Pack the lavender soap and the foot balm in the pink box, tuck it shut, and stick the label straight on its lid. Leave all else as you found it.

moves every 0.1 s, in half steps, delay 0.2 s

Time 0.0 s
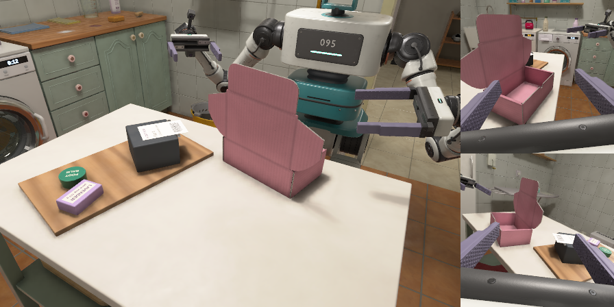C533 R478569497527507404404495473128e499622590 L575575417405513528526483595128e661617449

hold
B505500502
B517500505
B533500510
B546501514
B552501516
B551501516
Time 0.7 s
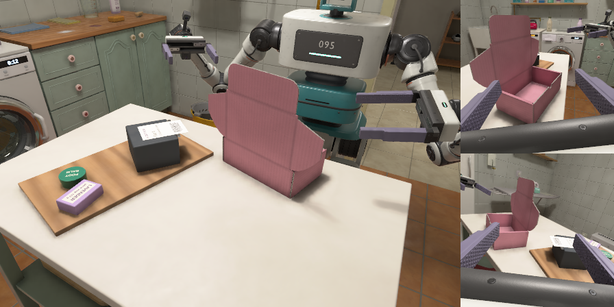C533 R473569483529507405405495470128e492622576 L572575405404513525523483596128e658617439

B544500513
B530500509
B514500504
hold
hold
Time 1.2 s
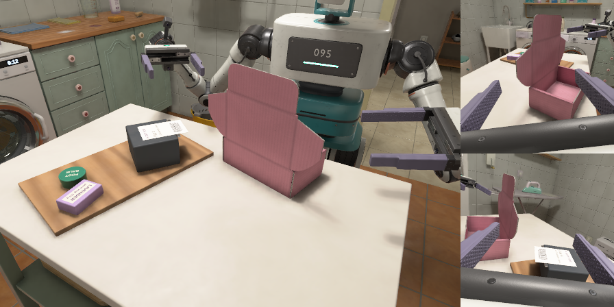C533 R467569459534507406406495466128e482622553 L569576386403513521519483597128e653617424

hold
hold
hold
R494506484503504499460 L498500499502496496460
R486512462507508499460 L496502500506492492460
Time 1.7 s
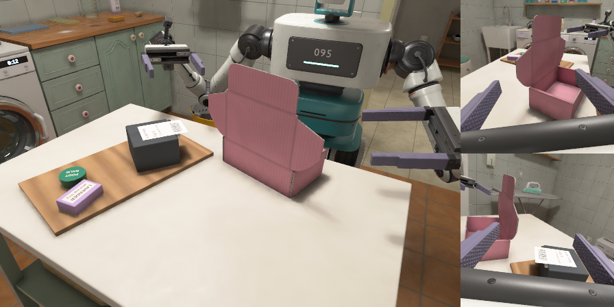C533 R467569460533507406406495466128e482622554 L569575386403513521519483597128e653617424

R475520435513514499460 L495502502509486484460
R466526415518520499500 L493502501511480479460
R461530406520524500460 L494502504512478477460
R460532403520526500478 L495502507513480475460
R457530404520526500500 L495500513513484473477
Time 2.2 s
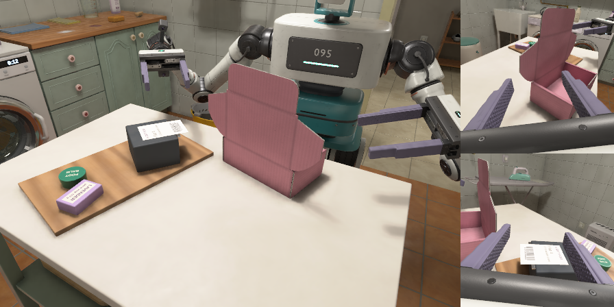C533 R458576439518521404402500481069e472614553 L567576387405530507499473596053e659614423

R458528407519524497500 L495498517511486472500
R458526413519522497500 L499498519510486472500
R457524421520522500500e440414458 L499498519510488472500
R458520435520522500500e452426450 L497500518509490473500
R459516448520520498500e469460439 L496502516507490477500
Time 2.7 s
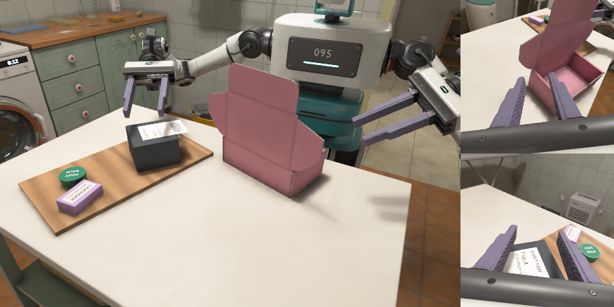C533 R447583415499539408400503502069e454593545 L566576392416554499478467592040e662602415

R460512455520518498500e486502414 L495504517507492479500
R457512447522520498500e495514392 L490510520505488478500
R450516438527522498500e498496380 L483516519501482477500
R448516437529522497500e500478379 L481522520496480474500e474460474
R449520440531522498500 L478528521493478475500e474452474
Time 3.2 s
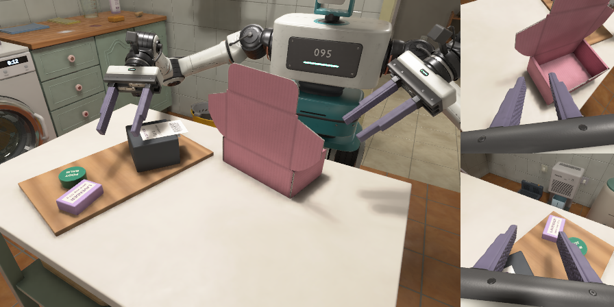C533 R436587402486557419402503520069e450589520 L564578396429570492461470587040e657591407

R455524440532520496500 L476532522493478475500e468450474
R462528441534516492500 L473534523493478475500e457444473
R471528451529510493500 L473534523491476475500e446444473
R480522464520508493500 L473534523490478476500e438444478
R489512480512506498500 L476528520493482480500e442456484
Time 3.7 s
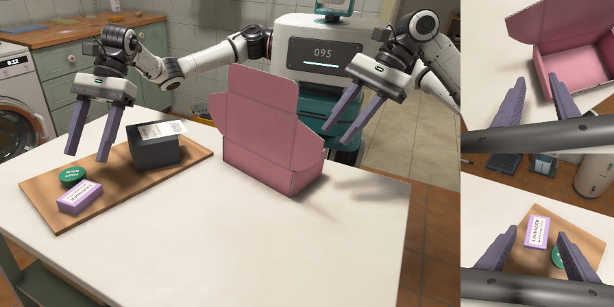C533 R425593386479579442406500535069e455578488 L557587402452583473437489577040e645576400

L483522515497486486500e454468492
R500502500500500500500 L492512508499492493500e473484497
L498504504499498497500e489494500
L500500500
hold
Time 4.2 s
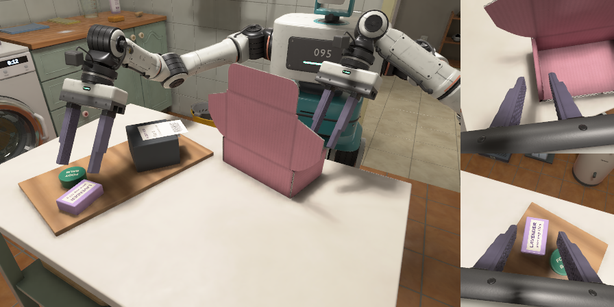C533 R423595384479582447407500537069e458575483 L554592406465587464429500570040e635569398

L500500500
L496506498
L493514495e506496500
L489526489e513490501
L485536483e517492501
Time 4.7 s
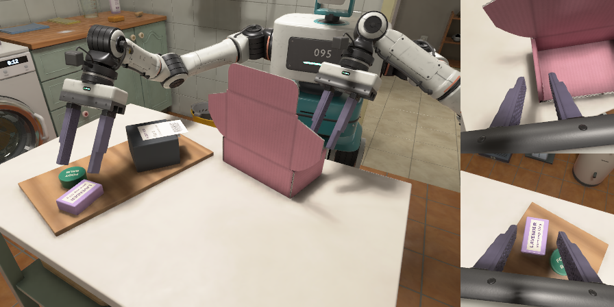C533 R423595384479582447407500537069e458575483 L553593405465587464429500570040e636569398

L484542482e517494501
L484542482e508502501
L485536485
L488528488
L493514495
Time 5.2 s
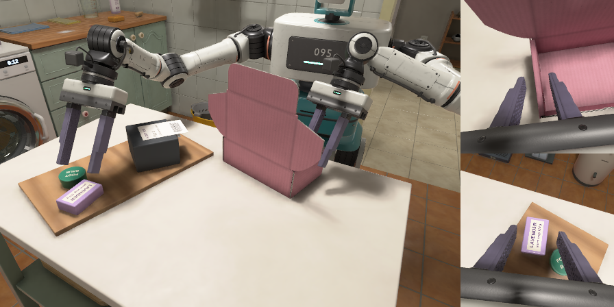C533 R423595384479582447407500537069e457575483 L548604401465587464429500570040e638569398

L498504499
hold
L500500500500500500467
hold
hold
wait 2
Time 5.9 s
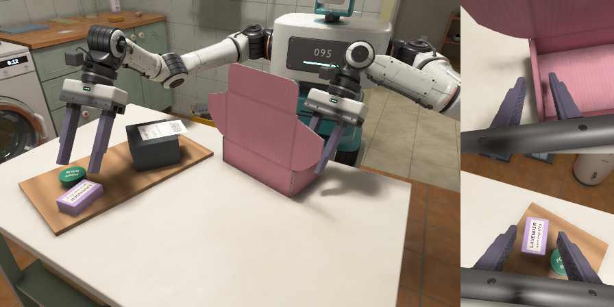C533 R423595384479582447407500537069e457575483 L548606400465587464429500570032e638570398

hold
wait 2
L501500492500498500497
L502500484500494500500
L505500467500490500500
L508500454500488500500
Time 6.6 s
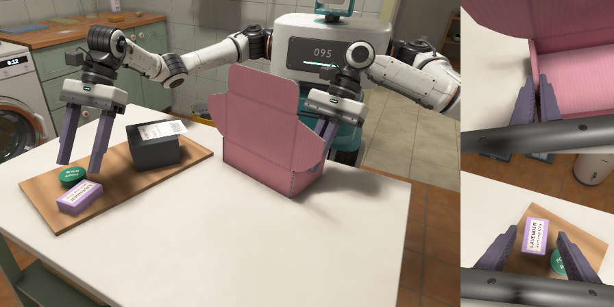C533 R423595384479582447407500537069e458575483 L548606398465587464428500569009e638570398

L509500443500484500500
L510500439500482500500
L508500438500482500500
L508500438500484500500
L507500440500484500500
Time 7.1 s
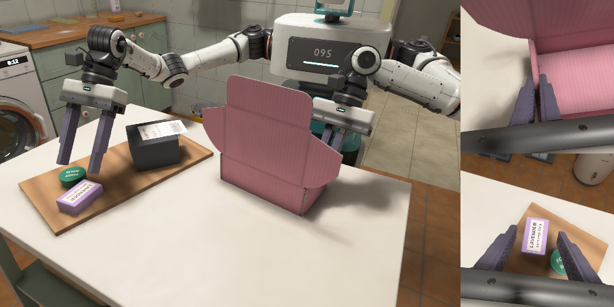C533 R423595384479582447407500537069e457575483 L550606383471587459418500557009e640570398

L507500440500482500500
L506500448498484499500
L504500458498488499500
L503500471500492500500
L501500483500494500526
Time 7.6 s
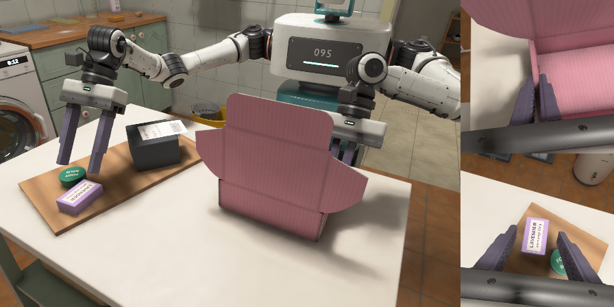C533 R423595384479582447407500537069e457575483 L551606368478587455411500545009e638569398

L501500492
L501500498
hold
hold
hold
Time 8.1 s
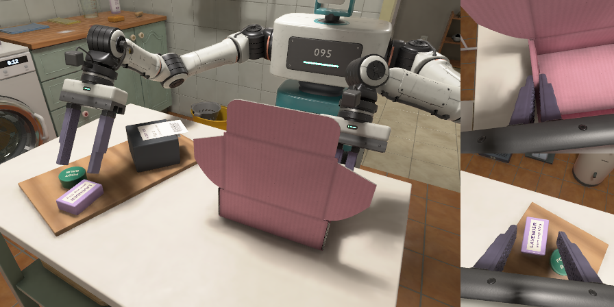C533 R423595384479582447407500537069e457575483 L552606366479587455409500543028e638569398

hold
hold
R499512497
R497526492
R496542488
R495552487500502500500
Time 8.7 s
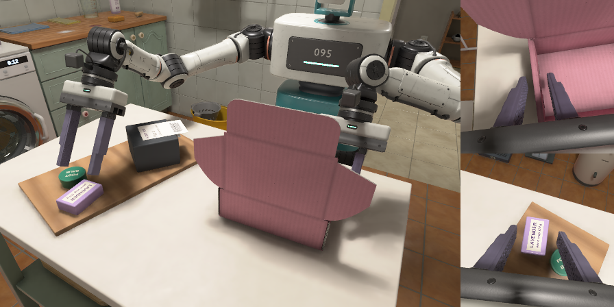C533 R423598383479582447407500537069e458576483 L552606366479587455410500543035e638569398

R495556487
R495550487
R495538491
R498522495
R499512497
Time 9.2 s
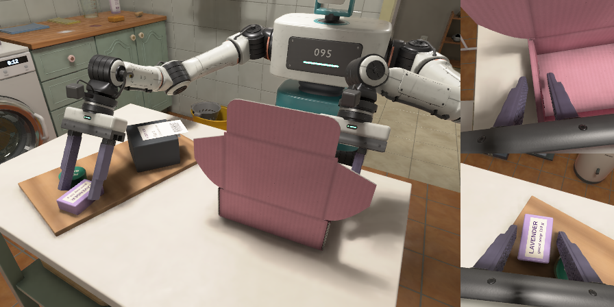C533 R422611380479582447407500538070e459581482 L552606366479587455410500543035e638569398

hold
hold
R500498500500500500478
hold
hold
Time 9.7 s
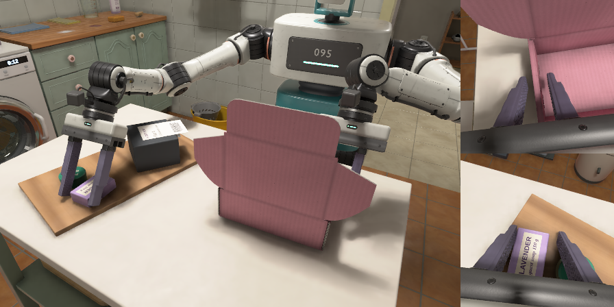C533 R421612379478582447407500538069e460581482 L552606366479587455410500543035e638569398

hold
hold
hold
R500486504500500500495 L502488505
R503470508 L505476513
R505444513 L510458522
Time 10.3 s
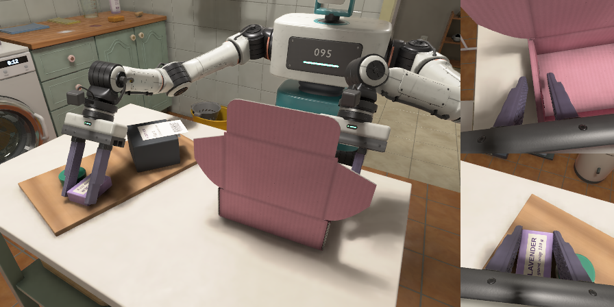C533 R422611380478582447407500538051e459581483 L552605366479587455410500543035e638568398

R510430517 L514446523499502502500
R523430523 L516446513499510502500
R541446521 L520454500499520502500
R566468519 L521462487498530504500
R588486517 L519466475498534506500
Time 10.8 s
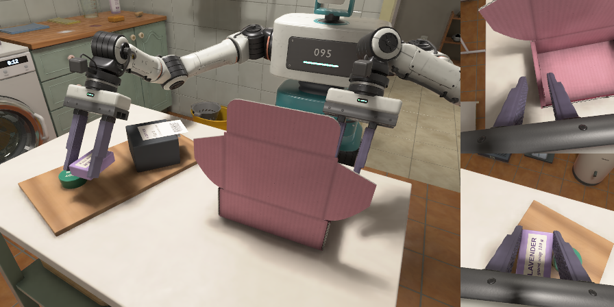C533 R429594385478582447407500538051e457576485 L556591370473586457415499552035e642563398

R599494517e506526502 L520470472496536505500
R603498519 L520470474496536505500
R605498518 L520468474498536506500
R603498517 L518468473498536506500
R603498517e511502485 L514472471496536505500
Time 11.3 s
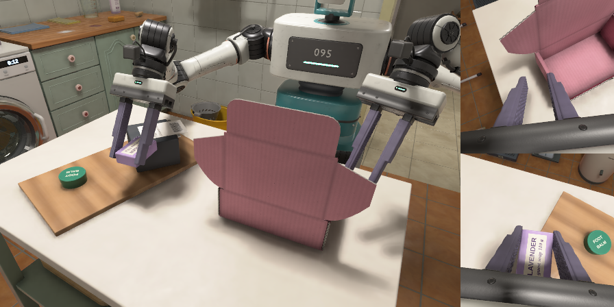C533 R454593389478582447407500538051e458582485 L561583363457583466435497576035e654563401

R605498518e507488483 L509474469496536505500
R603498517e502474486 L503474467496536505500
R604498515e504464480 L499476467496536505500
R603498512e506452476 L494478463496534505500
R603496508e513448469 L490480461496534505500
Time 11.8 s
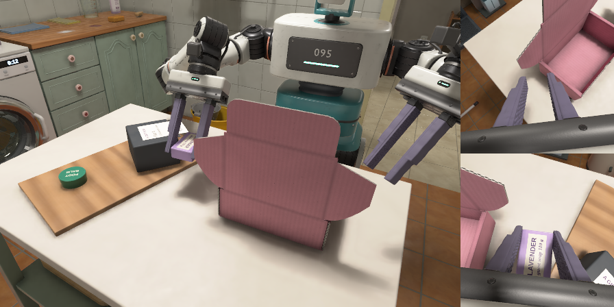C533 R482592394478582447408499538051e460578481 L563575354443580481465497593035e655563401

R598496499e522450462 L488480460496536505500
R595498490e534452454 L487482462496536505500
R592498477e542452450 L490486468497528503500
R590496466e555466445 L492490477497518503500
R586496454 L496496488497510501500
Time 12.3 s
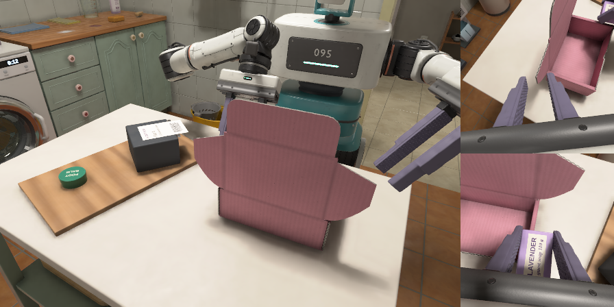C533 R509592392478582447408499538051e467564469 L560570344436577499496499600035e640556398

R584498444
R582496439
R578496437
R565496449
R546496463
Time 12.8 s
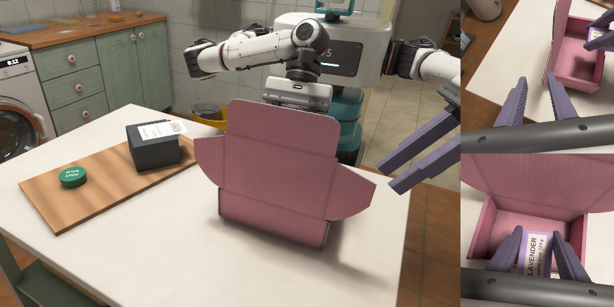C533 R531591376478582448408499538051e489559454 L559570343436577501501500600035e638554398

R521498481
R505500493
hold
hold
hold
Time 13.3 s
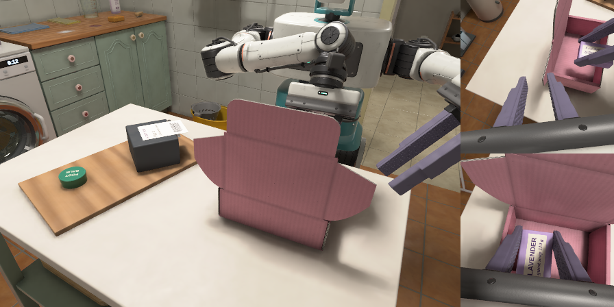C533 R537591371478582447407500538051e495558451 L559570343436577501501500600035e638555398

hold
R496502490
R494508478
R494528478
R494546482
R493556486
R495558491
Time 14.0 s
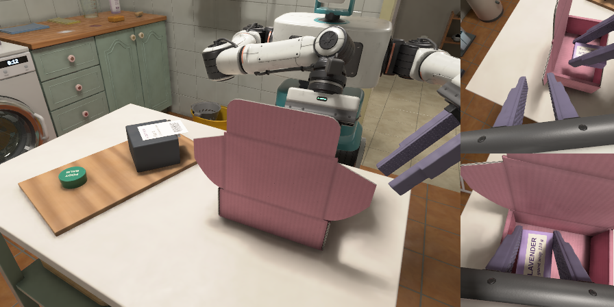C533 R536595367478582447407500538051e496560451 L559570343436577501501500600035e638555398

R496556494
R498552495
R500542496
R499532497
R500520500
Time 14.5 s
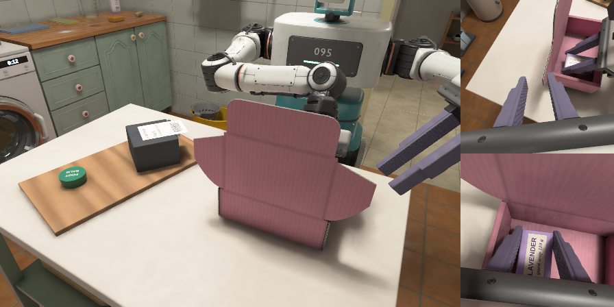C533 R535611365478582447407500538051e495568451 L559570343436577501501500600035e638555398

R499512502500500500512
hold
R500502500
hold
hold
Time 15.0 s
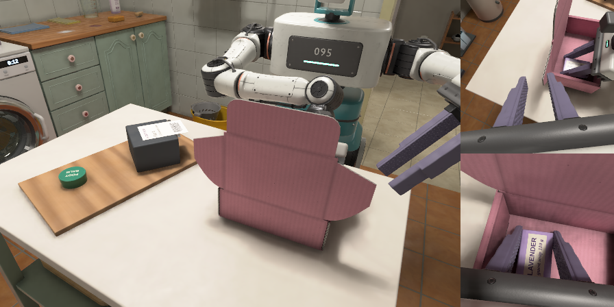C533 R535614365478582447407500538051e495570451 L559570343436577501501500600035e638555398

hold
hold
hold
R501482503
R502460505
R503432508
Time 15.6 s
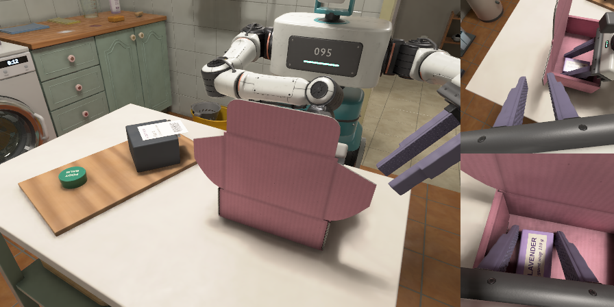C533 R535613365478582447407500538063e495569451 L559570343436577501501500600035e638555398

R502412510
R497408512
R485420515500500500525
R455448525500502500500
R427476535500504500500
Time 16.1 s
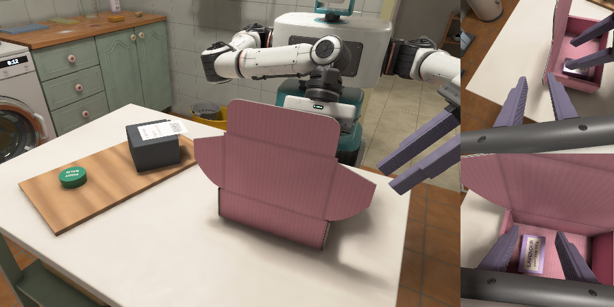C533 R534592368478582447407500538063e494558451 L559570343436577501501500600035e638555398

R410492539500504500500
R407500542500504500500
R407500542500504500500
R405500541502504501500
R405500541502504501500
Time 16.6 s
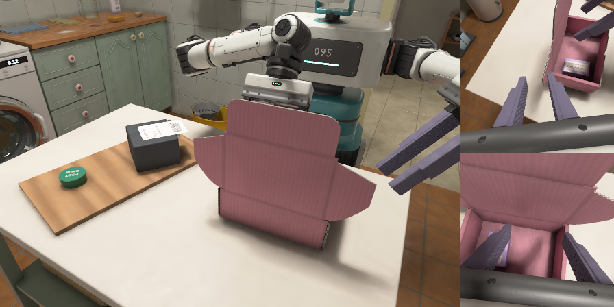C533 R511588379477581447409500541088e475559463 L559570343436577501501500600035e638555398

R405500541502504501500
R405498541502504501500
R407500542500504500500
R406500543500506500500
R404500543
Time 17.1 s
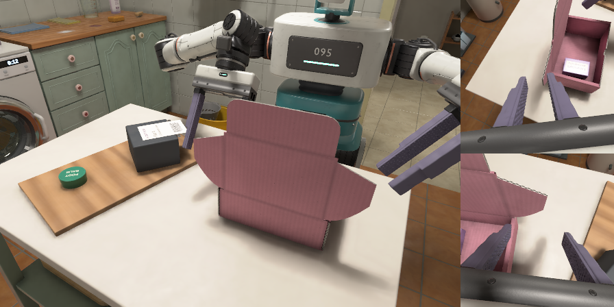C533 R485588391475582448410500544088e458562480 L559570343436577501501500600035e638555398

R407500537502504501500
R406500534502504501500
R404502527500504500500
R402506522500504500500
R401510513500506500500
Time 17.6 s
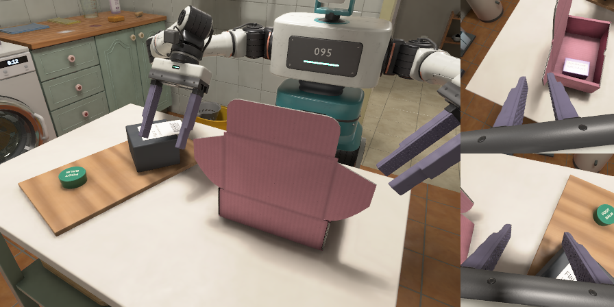C533 R459588401473582449412500547088e449564498 L559570343436577501501500600035e638555398

R403510505
R401512498500504500500
R398514495500504500500
R400516491499504502500
R403516488499506502500
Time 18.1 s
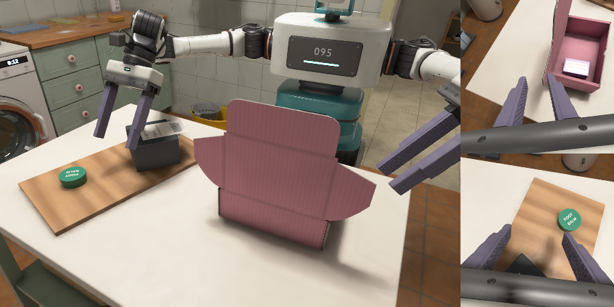C533 R431592403472582451414501550088e447565505 L559570343436577501501500600035e638555398

R422514489
R445510492
R472504495499502502500
R493500497
hold
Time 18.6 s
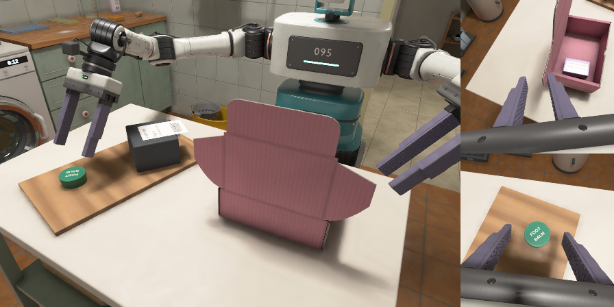C533 R413595401470582451415500553088e448565503 L559570343436577501501500600035e638555398

R500500500
hold
R499510497
R498518495
R497530492
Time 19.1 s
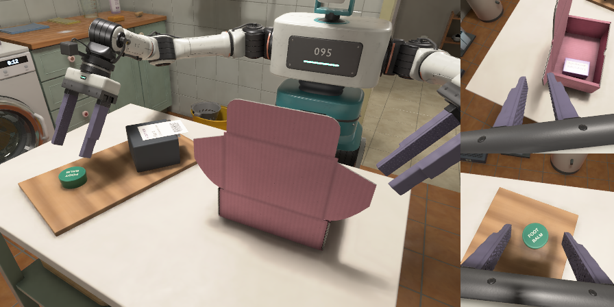C533 R413595401470582451415500553088e448566503 L559570343436577501501500600035e638555398

R495538491
R493542491
R493542491
R493540491
R495538491
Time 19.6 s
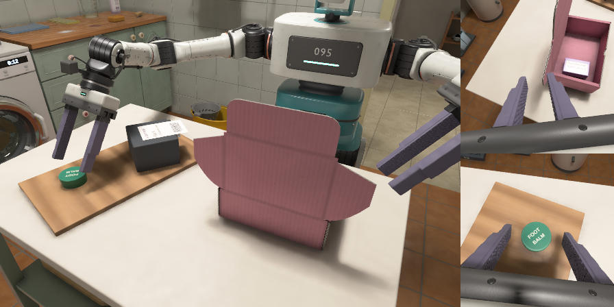C533 R411605398470582451415500553088e448569502 L559570343436577501501500600035e638555398

R496528494
R498518495
hold
hold
R500500500500500500466
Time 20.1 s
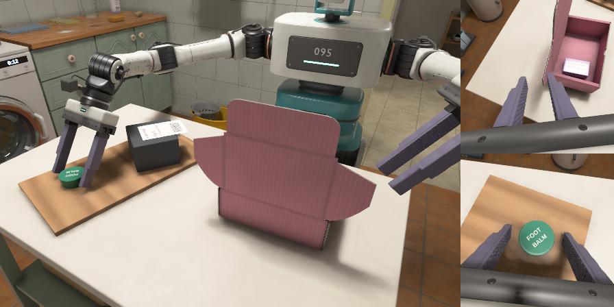C533 R410612396470582451415500553088e449572501 L559570343436577501501500600035e638555398

hold
hold
hold
hold
R500500500500500500496
hold
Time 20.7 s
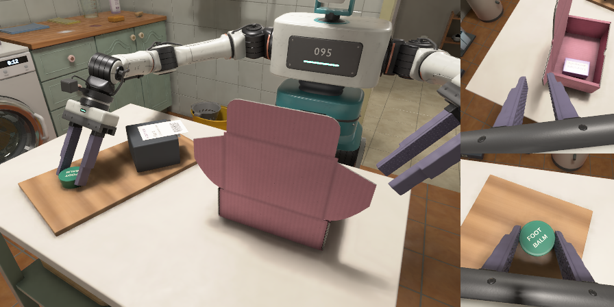C533 R410612396470582451415500553056e449572501 L559570343436577501501500600035e638555398

hold
R503486503
R505468509
R507446514
R511432515
R524430514
R540440512500498500500
